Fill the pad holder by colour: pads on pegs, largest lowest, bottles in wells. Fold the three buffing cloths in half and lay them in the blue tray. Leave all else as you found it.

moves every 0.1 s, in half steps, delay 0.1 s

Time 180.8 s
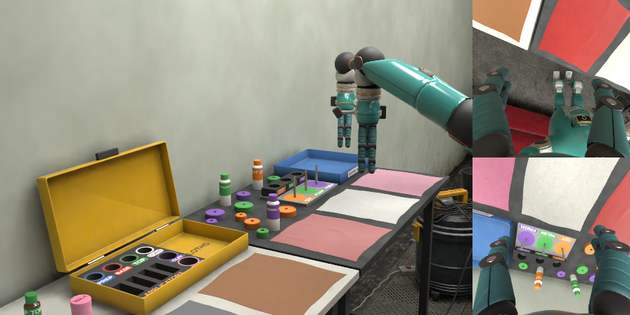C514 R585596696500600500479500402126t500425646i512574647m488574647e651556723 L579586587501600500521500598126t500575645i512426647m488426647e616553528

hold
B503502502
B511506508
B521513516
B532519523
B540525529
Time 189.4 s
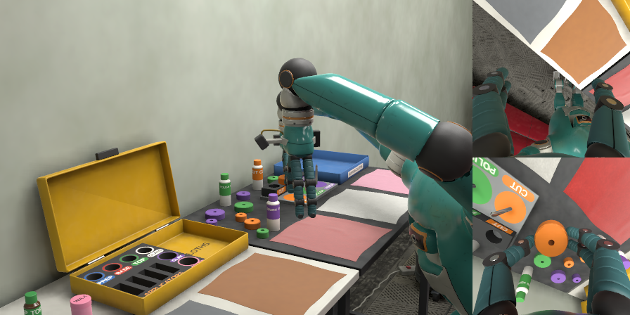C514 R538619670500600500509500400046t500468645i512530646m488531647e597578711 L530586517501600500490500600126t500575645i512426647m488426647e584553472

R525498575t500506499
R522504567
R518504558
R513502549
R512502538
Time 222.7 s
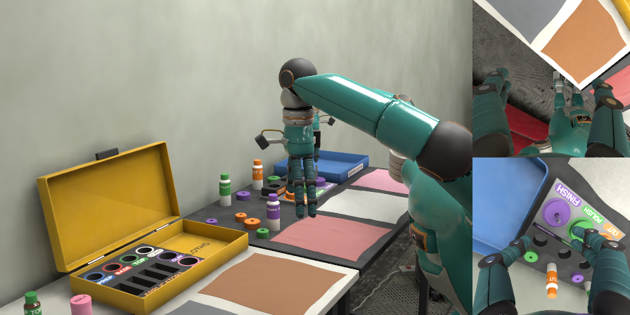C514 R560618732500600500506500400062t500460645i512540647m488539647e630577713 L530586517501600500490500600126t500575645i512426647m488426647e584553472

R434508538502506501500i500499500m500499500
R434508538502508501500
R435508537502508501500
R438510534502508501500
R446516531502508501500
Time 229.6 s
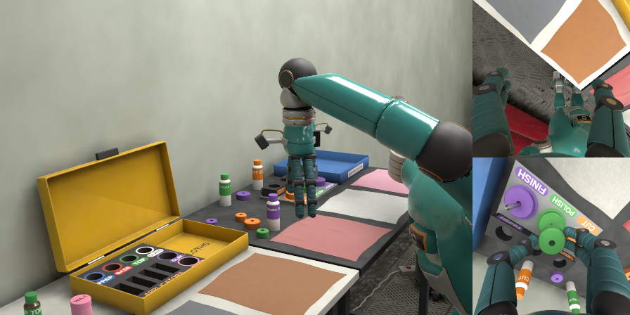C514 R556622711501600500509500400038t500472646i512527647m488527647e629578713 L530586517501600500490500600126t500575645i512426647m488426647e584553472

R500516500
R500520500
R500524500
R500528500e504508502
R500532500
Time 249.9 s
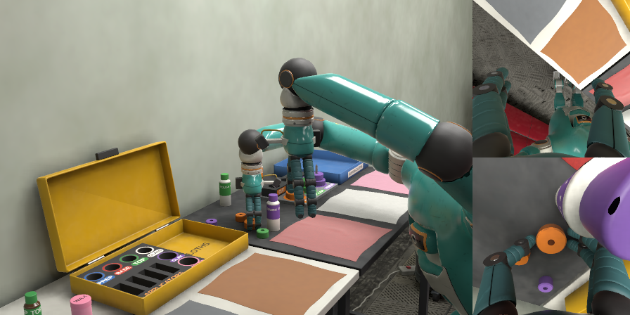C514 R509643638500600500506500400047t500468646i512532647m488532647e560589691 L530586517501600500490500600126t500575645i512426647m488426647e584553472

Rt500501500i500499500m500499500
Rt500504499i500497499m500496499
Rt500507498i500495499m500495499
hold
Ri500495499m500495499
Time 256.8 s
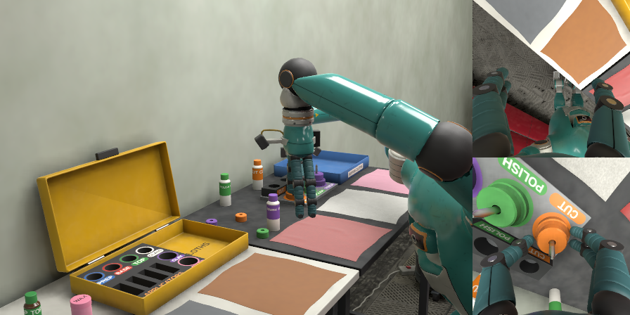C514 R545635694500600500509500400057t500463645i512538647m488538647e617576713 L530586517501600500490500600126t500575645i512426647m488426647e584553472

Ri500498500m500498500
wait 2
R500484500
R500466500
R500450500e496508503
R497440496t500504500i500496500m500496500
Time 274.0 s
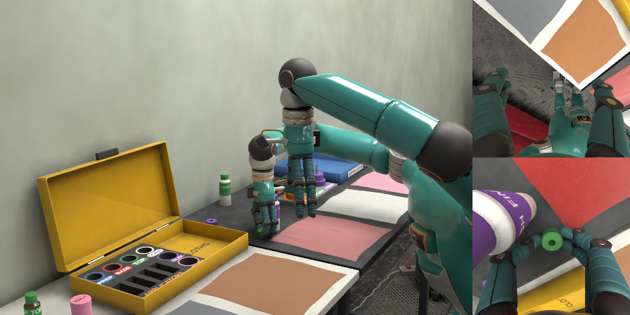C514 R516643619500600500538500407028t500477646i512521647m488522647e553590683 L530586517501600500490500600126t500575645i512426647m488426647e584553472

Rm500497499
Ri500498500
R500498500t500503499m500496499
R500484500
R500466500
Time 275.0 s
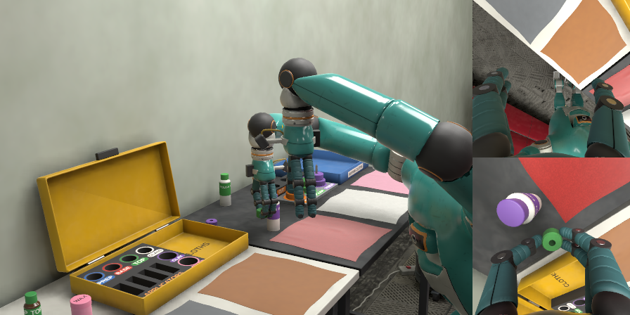C514 R516626619500600500538500407025t500478645i512520646m488521646e553585682 L530586517501600500490500600126t500575645i512426647m488426647e584553472

R507416517t500502500i500499500e513458500
R517446547t500501500m500499500e533466528
R528478574i500500499e553482556
R534496589
R534502589
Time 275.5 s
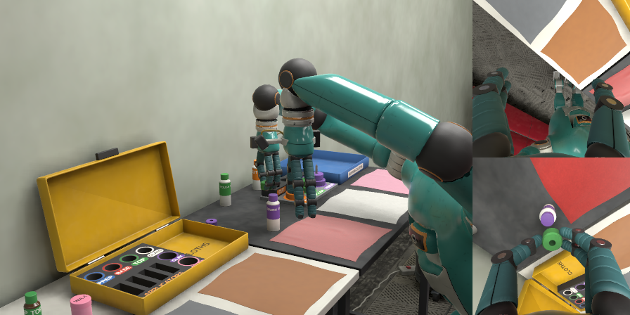C514 R520611631500600500538500407026t500478645i512520646m488522647e560575687 L530587517501600500490500600126t500575645i512426647m488426647e584553472

R535502587501502498500t500501500i500500501
R537504588501506498500
R539504587500508500500i500499500m500498499
R539506587500510500500
R540504585501510498500
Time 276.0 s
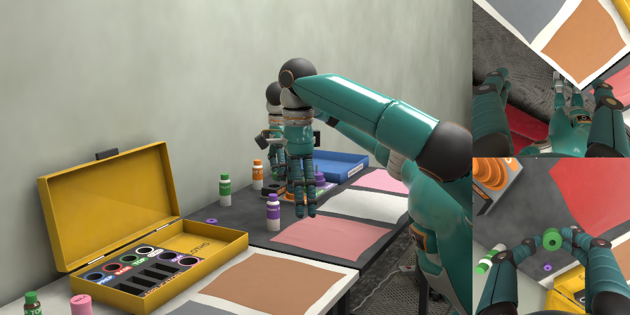C514 R530612655500600499534500406026t500478646i512521646m488521647e579577703 L530586517501600500490500600126t500575645i512426647m488426647e584553472

R540504585501512498500m500499500
R540506585500512500500
R538506584500510500500
R537504581503510499500
R537504581503510499500
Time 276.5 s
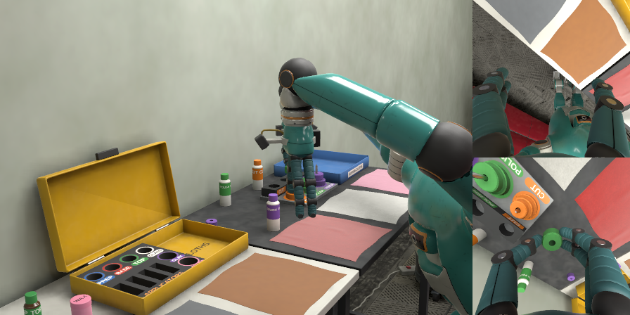C514 R541614678500600499524499403026t500478646i512520646m488521647e601578712 L530586517501600500490500600126t500575645i512426647m488426647e584553472

R536506576500510500500
R534504571500510500500
R530504564501508498500
R528504561501508498500e539506502
R524504555502508501500
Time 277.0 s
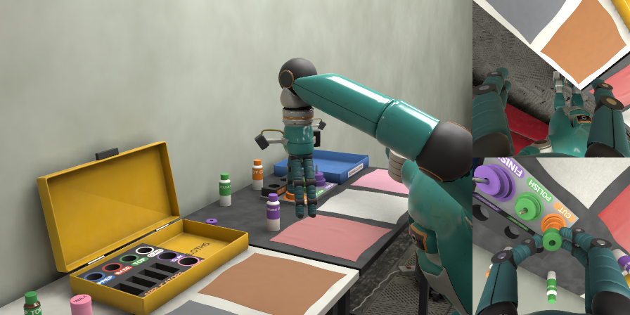C514 R550615697501600500515499401026t500478646i512520646m488521647e618577714 L530586517501600500490500600126t500575645i512426647m488426647e584553472

R524502550502506501500
R521504542500506500500
R518506536500506500500
R512512526
R507518517
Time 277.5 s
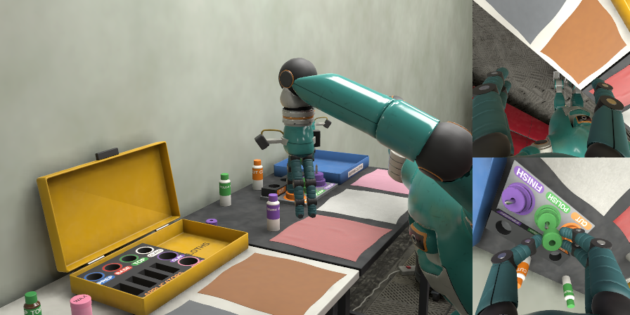C514 R555616709500600500509500400026t500478646i512520646m488521647e627578713 L530586517501600500490500600126t500575645i512426647m488426647e584553472

R503520508
R501518503
hold
R500502500
hold
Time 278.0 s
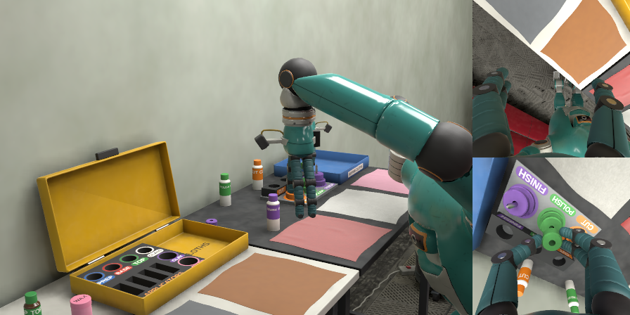C514 R556620711500600500509500400026t500478646i512520646m488521647e629578713 L530586517501600500490500600126t500575645i512426647m488426647e584553472

hold
R502504501
R502508501
R502512501
R500514500e501508503
R500516500
R500516500
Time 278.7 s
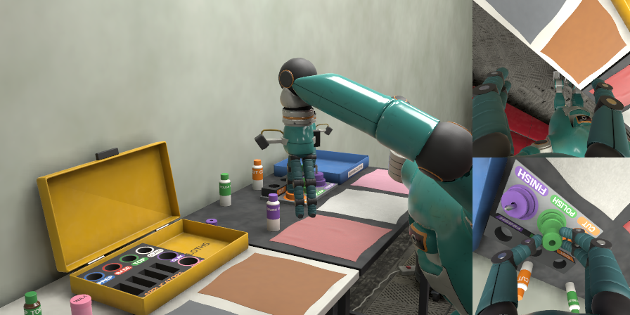C514 R556622711500600500509500400026t500478646i512520646m488521647e629578713 L530586517501600500491500600126t500575645i512426647m488426647e584553472

R500516500
R500518500
R500520500
R500520500
R500516500
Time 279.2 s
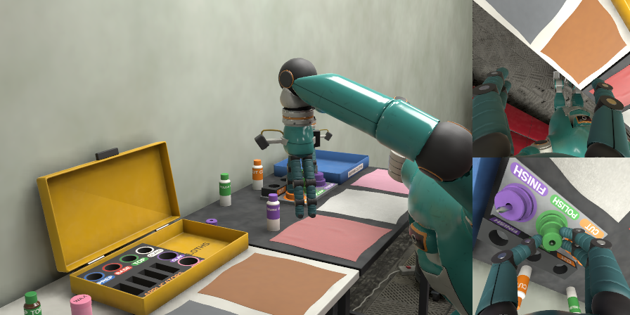C514 R556627711500600500509500400026t500478646i512520646m488521647e630579713 L530586517501600500490500600126t500575645i512426647m488426647e584553472

R500512500
R500508500
hold
hold
hold
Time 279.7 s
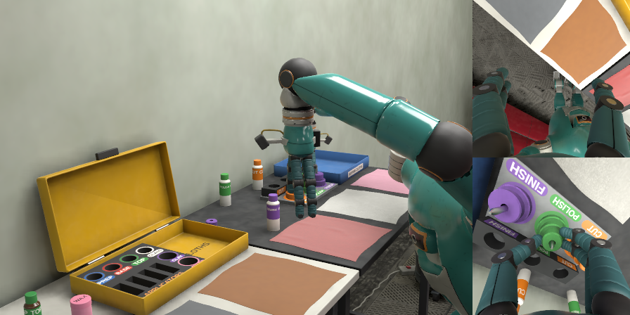C514 R556630711500600500509500400026t500478646i512520646m488521647e630579713 L530586517501600500490500600126t500575645i512426647m488426647e584553472

Rt500501500
Rt500501500m500499500
Rt500499500i500501500m500501500
Rt500497500i500503500m500502500
Rt500496500i500504500m500504500
Rt500495500i500505500m500505500
Rt500493500i500507500m500510500
Rm500510500
Rm500506500
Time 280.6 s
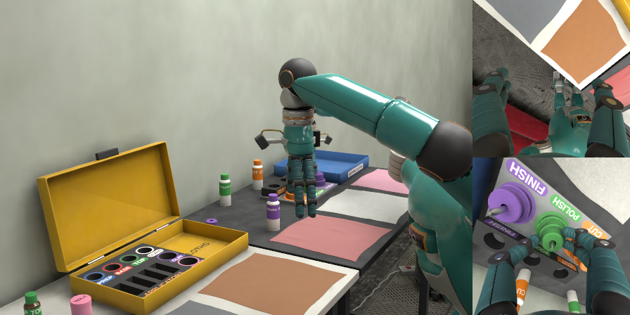C514 R556630711500600500509500400037t500472646i512526646m488526646e631579713 L530586517501600500490500600126t500575645i512426647m488426647e584553472

Rm500501500
Rm500498500
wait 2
R500482500
R498464499
R497448496
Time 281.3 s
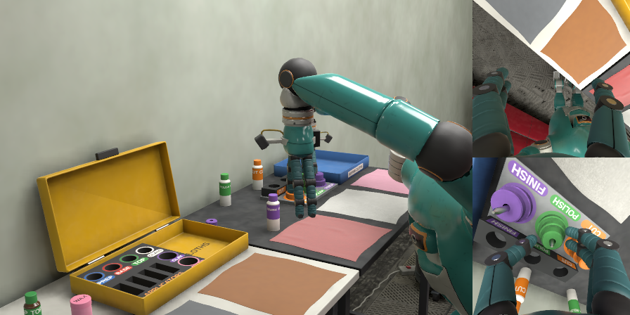C514 R556627711500600500509500400044t500469646i512530646m488530646e630578713 L530586517501600500490500600126t500575645i512426647m488426647e584553472

R491440491t500498499i500503500m500502500e478504504
R471448474500496500500
R449466454500490500500t500498500
R437486442501488498500
R436496436501488498500
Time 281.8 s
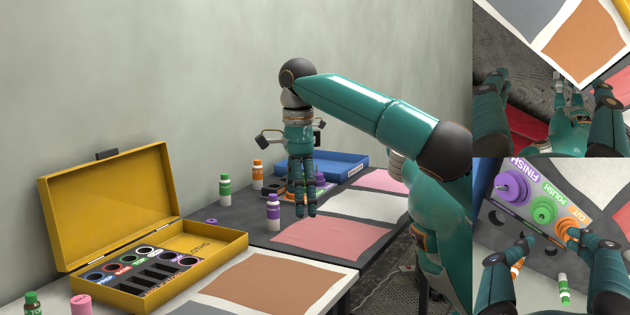C514 R549615704500600500514500401048t500467645i512532646m488532646e622578714 L530586517501600500490500600126t500575645i512426647m488426647e584553472

R434500436500488500500
R433502437499488502500
R433502437499488502500
R433502437500488500500
R433502437500488500500
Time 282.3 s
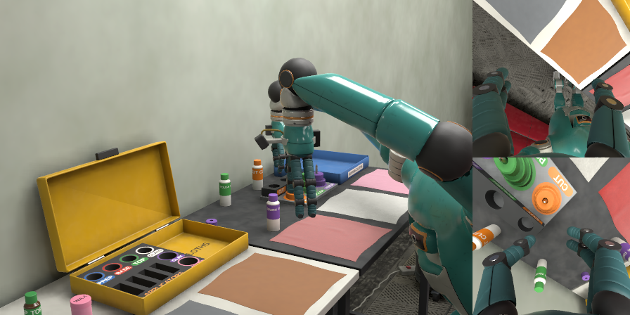C514 R531615687500600500525500403049t500466646i512532646m488532646e600578712 L530586517501600500490500600126t500575645i512426647m488426647e584553472

R434502436500488500500
R433502437499488502500
R433502437499488502500e426498461
R433504437500490500500e428496455
R432504439500494500500e428502451
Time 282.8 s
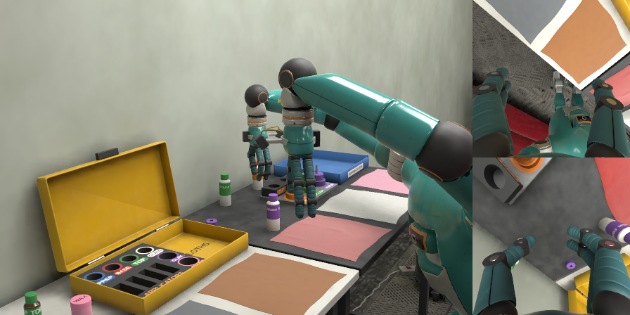C514 R513616669501600500536500407049t500466646i512532646m488532646e578579703 L530586517501600500490500600126t500575645i512426647m488426647e584553472

R431510441
R429510440501498503500
R431512441
R432512444
R435512447
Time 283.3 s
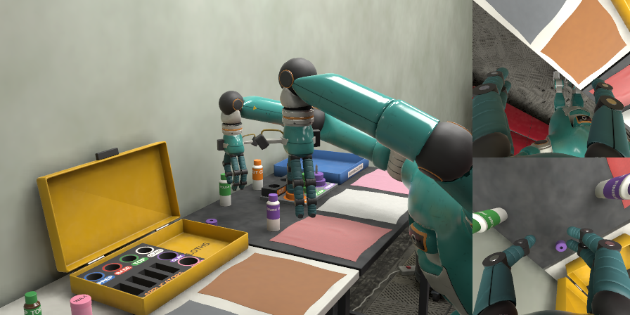C514 R494619653501600500538500407049t500466646i512532646m488532646e559581687 L530586517500600500490500600126t500575645i512426647m488426647e584553472

R442512451
R450520457
R459530466
R472540479
R486544488
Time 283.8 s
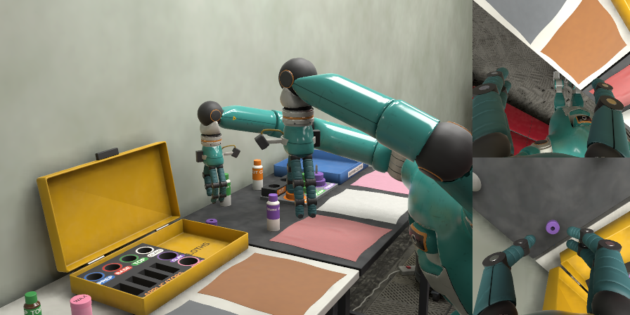C514 R481624642500600500538500408049t500466646i512532646m488532646e547583671 L530586517501600500490500600126t500575645i512426647m488426647e584553472

R496540496
R498536499
R500528500
R502520501
R500510500
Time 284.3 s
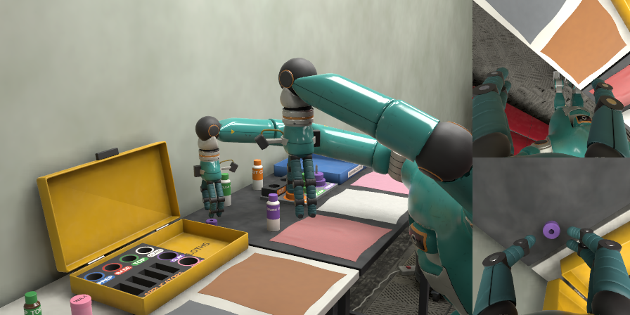C514 R479634641500600500538500408049t500466646i512532646m488532646e546588671 L530586517501600500490500600126t500575645i512426647m488426647e584553472

hold
R500500500
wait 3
R500510500
R500518500
R500524500
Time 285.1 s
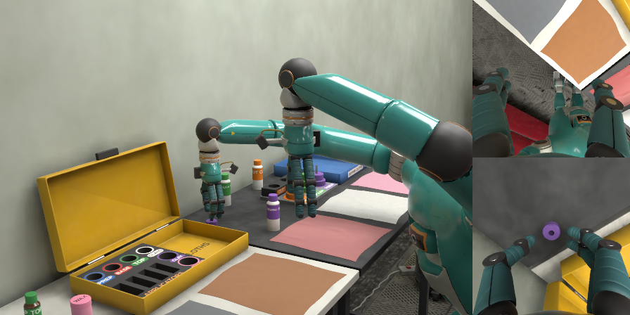C514 R479635641500600500538500407049t500466646i512532646m488532646e546588671 L530586517501600500490500600126t500575645i512426647m488426647e584553472

R500526500
R500524500
R500520500
R500516500
R500512500
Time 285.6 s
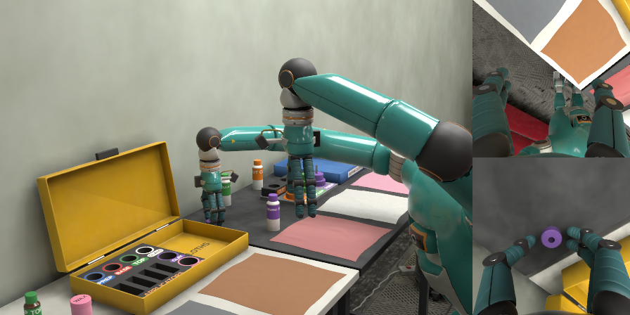C514 R479642641500600500538500407049t500466646i512532646m488532646e546591672 L530586517501600500490500600126t500575645i512426647m488426647e584553472

R500508500
hold
hold
Rt500509500i500492500m500492500
Rt500502499i500499500m500499500
Rt500505499i500497500m500496500
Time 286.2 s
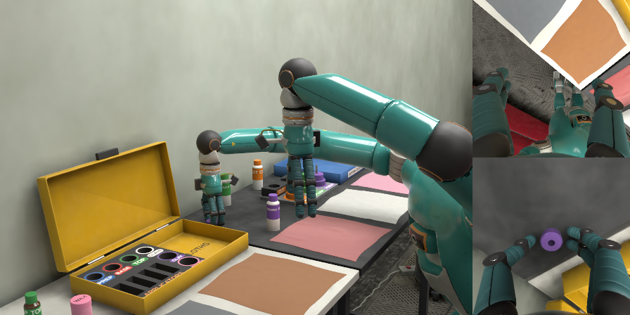C514 R479643641500600500538500407046t500468646i512531646m488531646e547592672 L530586517501600500490500600126t500575645i512426647m488426647e584553472

Rt500507498i500495499m500494499
Rt500507499
hold
Rt500504500i500496500m500496500
Rt500500501i500499501m500499501
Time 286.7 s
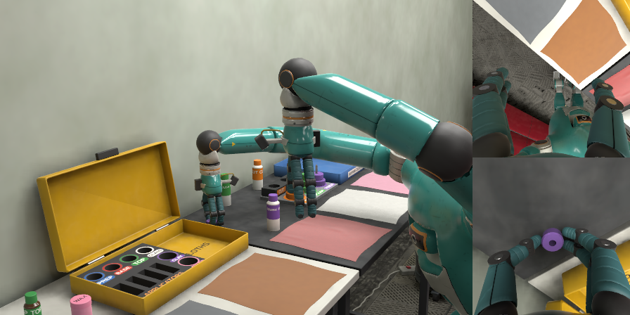C514 R479644641500600500538500407030t500477644i512524645m488524646e547592672 L530586517501600500490500600126t500575645i512426647m488426647e584553472

Rt500497501i500498501m500498501
R500490500t500500501i500501500m500499500
R500476500t500503499i500499499m500499499
R500458500t500505499i500498499m500497499
R500442500
